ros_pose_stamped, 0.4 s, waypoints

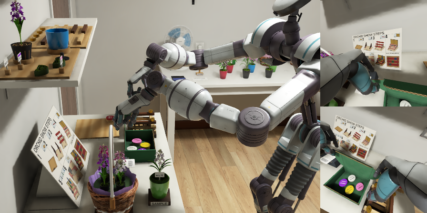R 741 -248 229, -6 26 -96, 98 -14 -10, 35, tips 22 19 153, 22 96 155, 9 54 92. L 872 -7 211, 13 -26 -96, -94 -34 -4, 26, tips 21 -26 153, 22 -90 155, 9 -54 93. Base. Camera 1151 1483 936, -26 -88 -39, -96 28 1
right_pose: {position: {x: 0.7414, y: -0.2475, z: 0.2287}, orientation: {x: -0.752, y: -0.645, z: -0.062, w: 0.123}}
right_gripper: {position: 0.0353}
right_thumb: {thumb_x: 0.0215, thumb_y: 0.0194, thumb_z: 0.1533}
right_index: {index_x: 0.0217, index_y: 0.0963, index_z: 0.1547}
right_middle: {middle_x: 0.0090, middle_y: 0.0539, middle_z: 0.0924}
left_pose: {position: {x: 0.8718, y: -0.0074, z: 0.2115}, orientation: {x: 0.808, y: -0.571, z: 0.130, w: 0.069}}
left_gripper: {position: 0.0261}
left_thumb: {thumb_x: 0.0211, thumb_y: -0.0256, thumb_z: 0.1529}
left_index: {index_x: 0.0219, index_y: -0.0901, index_z: 0.1545}
left_middle: {middle_x: 0.0090, middle_y: -0.0542, middle_z: 0.0932}
base: {forward: 0.0000, left: 0.0000, turn_left: 0.000}

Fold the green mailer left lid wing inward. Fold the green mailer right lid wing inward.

right_pose: {position: {x: 0.7987, y: -0.2698, z: 0.2159}, orientation: {x: -0.881, y: -0.454, z: -0.120, w: 0.059}}
right_thumb: {thumb_x: 0.0215, thumb_y: 0.0191, thumb_z: 0.1533}
right_index: {index_x: 0.0217, index_y: 0.0964, index_z: 0.1547}
right_middle: {middle_x: 0.0090, middle_y: 0.0539, middle_z: 0.0926}
left_pose: {position: {x: 0.8718, y: -0.0072, z: 0.2103}, orientation: {x: 0.807, y: -0.571, z: 0.130, w: 0.069}}
left_gripper: {position: 0.0262}
left_thumb: {thumb_x: 0.0214, thumb_y: -0.0262, thumb_z: 0.1531}
left_index: {index_x: 0.0224, index_y: -0.0906, index_z: 0.1550}
left_middle: {middle_x: 0.0089, middle_y: -0.0541, middle_z: 0.0933}
base: {forward: 0.0002, left: 0.0001, turn_left: 0.000}
